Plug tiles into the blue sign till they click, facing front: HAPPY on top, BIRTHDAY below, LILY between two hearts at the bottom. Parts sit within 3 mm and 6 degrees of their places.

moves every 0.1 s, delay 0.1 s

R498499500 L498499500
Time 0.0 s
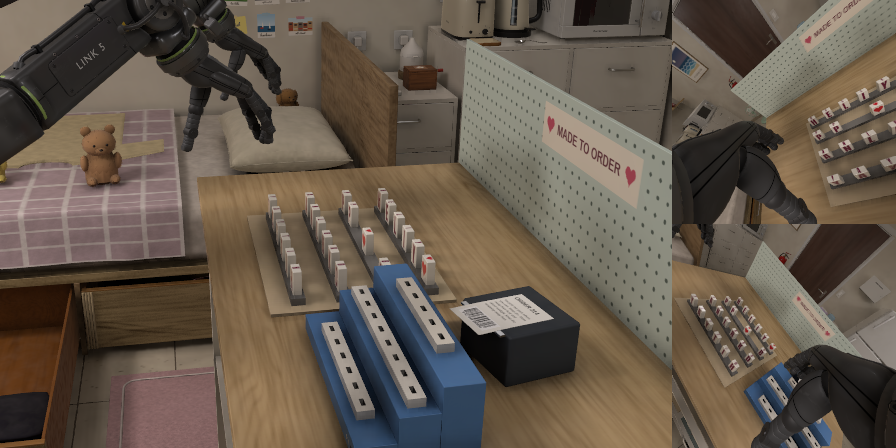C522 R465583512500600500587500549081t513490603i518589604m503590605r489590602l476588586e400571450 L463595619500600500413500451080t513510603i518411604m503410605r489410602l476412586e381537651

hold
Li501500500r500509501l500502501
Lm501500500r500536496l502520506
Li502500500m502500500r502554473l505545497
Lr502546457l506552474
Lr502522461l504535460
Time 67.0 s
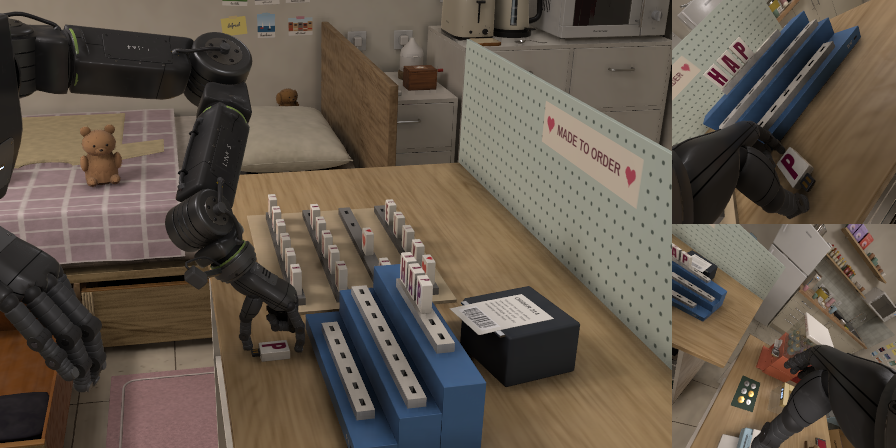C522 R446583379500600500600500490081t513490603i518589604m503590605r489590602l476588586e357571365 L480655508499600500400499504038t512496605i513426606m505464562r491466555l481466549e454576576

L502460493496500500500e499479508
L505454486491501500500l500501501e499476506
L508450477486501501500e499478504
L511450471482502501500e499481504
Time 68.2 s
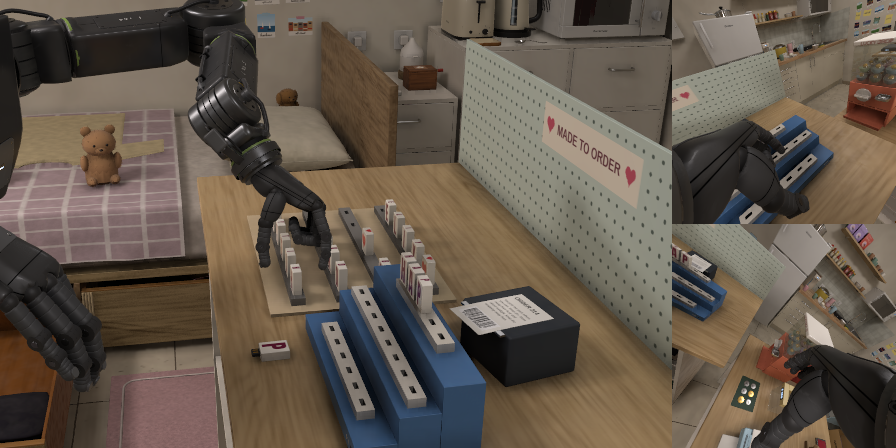C522 R446583379500600500600500490081t513490603i518589604m503590605r489590602l476588586e357571365 L489610481496588452400500509038t512496605i513426606m505464562r491466555l482467550e454561578

L510457471482502500500
L509464476484502500500
L507471481487501500500
L504480488491500500500
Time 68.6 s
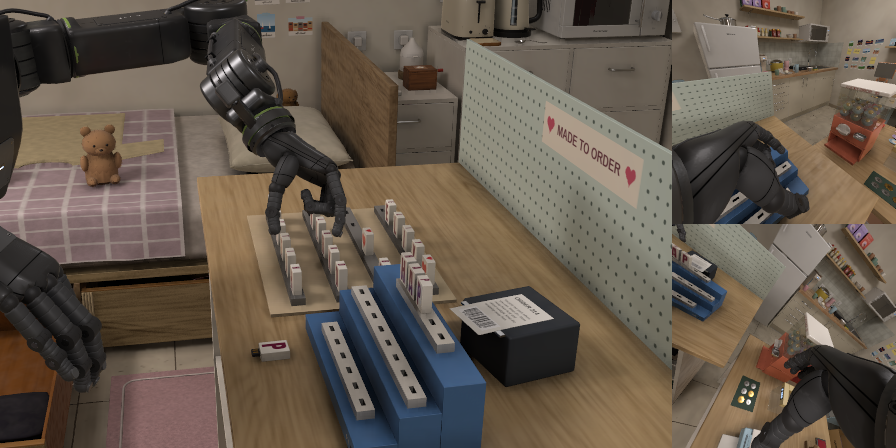C522 R446583379500600500600500490081t513490603i518589604m503590605r489590602l476588586e357571365 L493594469495576435401502510038t512496605i513426606m505464562r491466555l482467550e456560575

L501489494
L500496499498500500500
hold
L499500501
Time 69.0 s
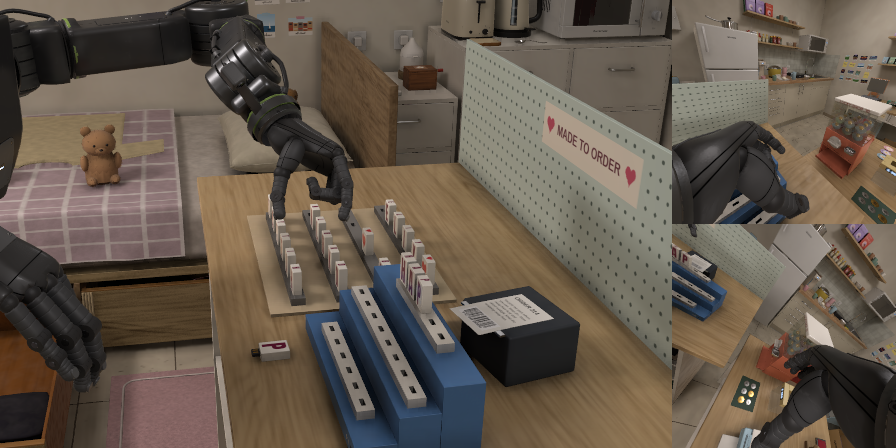C522 R446583379500600500600500490081t513490603i518589604m503590605r489590602l476588586e357571365 L494589466494570429401502510038t512496605i513426606m505464562r491466555l482467550e456560573

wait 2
Ri499500500m500494500r500499500
Ri498500500m500472495r500483501l501493503
Ri496500500m501453477r501456489l503469505
Ri496500500m502456463r502446464l506449489
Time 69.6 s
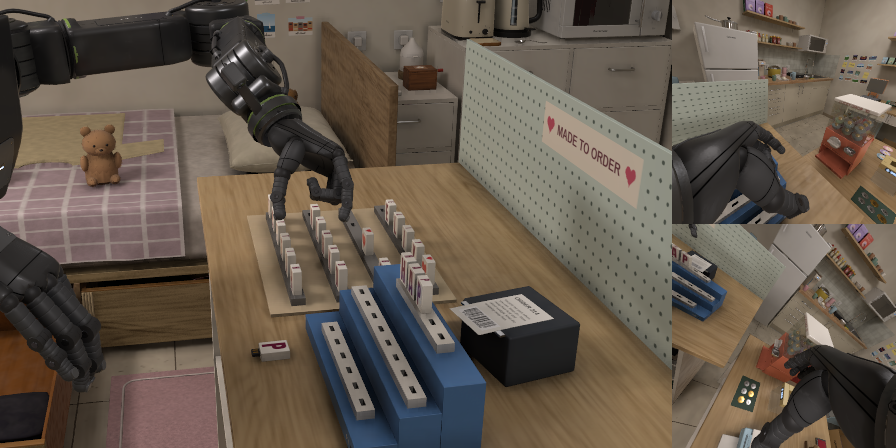C522 R446583379500600500600500490081t513490603i517589604m503581605r489586603l477587586e357571365 L494589466494570429401502510038t512496605i513426606m505464562r491466555l482467550e456560573

Rm502474466r502462455l505453465
Rr501486464l504475460
Rm500498493l501495474
Rm500499495r500500496l500501491
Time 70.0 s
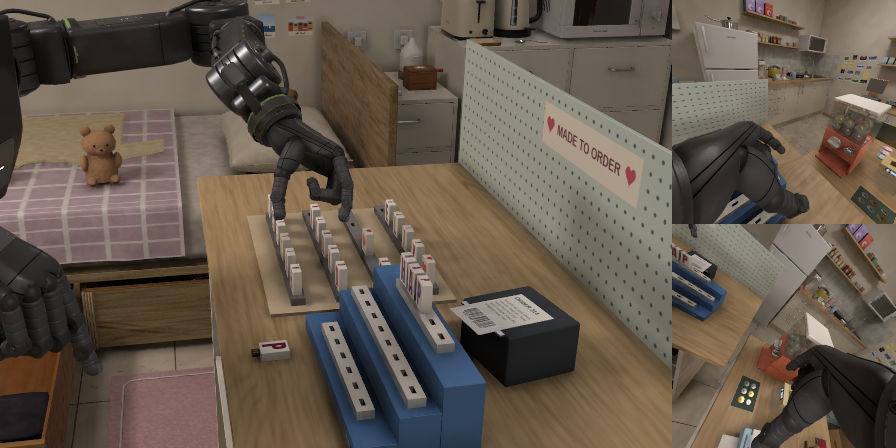C522 R446583379500600500600500490061t513489603i513588604m505537568r491533561l483532560e357571365 L494589466494570429401502510038t512496605i513426606m505464562r491466555l482467550e456560573

Rm500500496r500500498
R499500501l500500498
R499502500l500500499
R499506499500499500500
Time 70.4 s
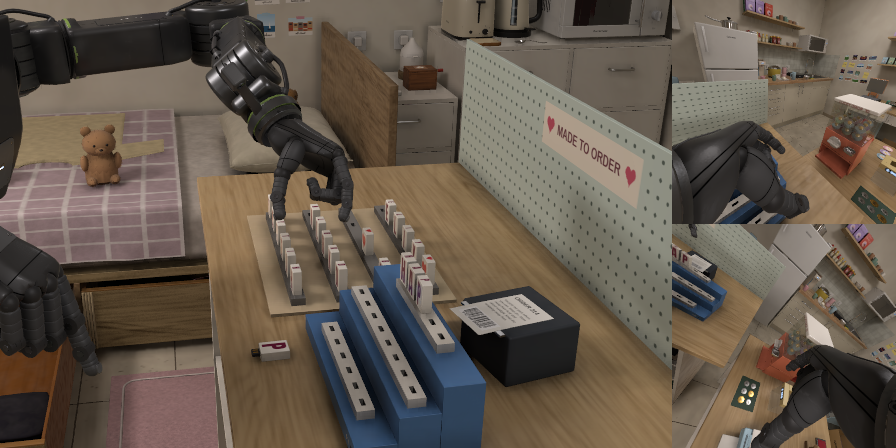C522 R446583379500600500600500490060t513489603i513588604m505537563r491534556l482533551e357571365 L494589466494570429401502510038t512496605i513426606m505464562r491466555l482467550e456560573

R499510499501498500500e499508501
R500514498e499513502 Le499496498
R501519499502497499500e498517502
R502523500502496499500e499519503
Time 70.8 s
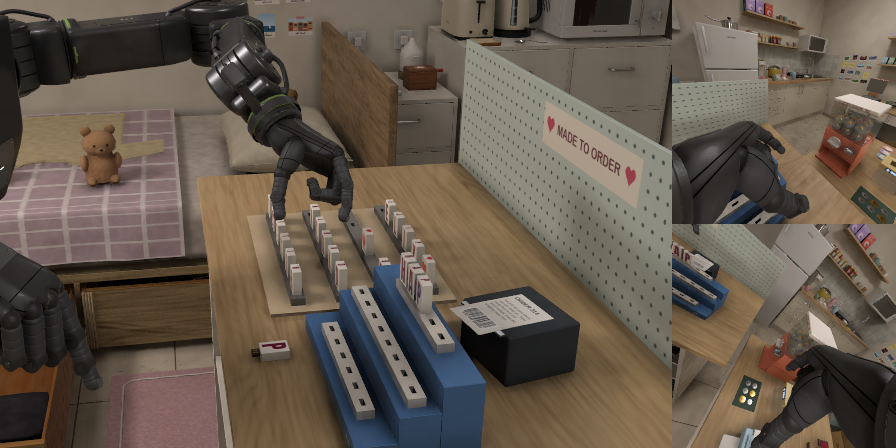C522 R446587378500600501600500492060t513489603i513588604m505537562r491534555l482533550e356573365 L494590466494570429401502510038t512496605i513426606m505464562r491466555l482467550e456560573

R503528502503494499500e500523504
R506532506503493499500e503527505
R509536511504491498500e505530506
R513539518505489497500e508532507
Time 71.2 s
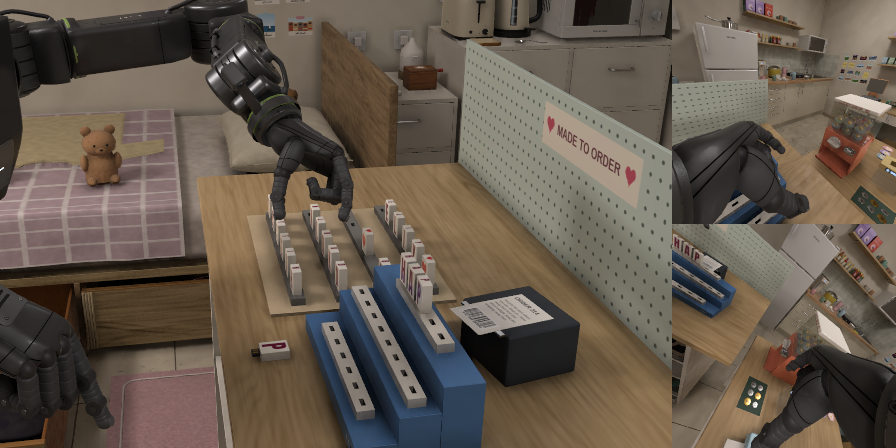C522 R448596378500600504600500498060t513489603i513588604m505537562r491534555l482533550e356581367 L494589466494570429401502510038t512496605i513426606m505464562r491466555l482467550e456559573

R517541525505487496500e512535508
R521542535505484495500e518537510
R526540545504482494500e524538511
R530537556504479493500e531538513
